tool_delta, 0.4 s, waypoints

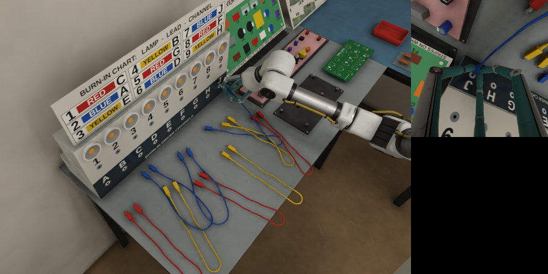R 89 902 848, -47 79 40, -65 0 -76, 7, tips 0 -16 199, 5 4 197, -6 4 198. Base. Camera 957, 1 82 58, 100 -1 0

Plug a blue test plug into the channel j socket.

R494502506502511502511t500531487i491481493m511480492 B500500500
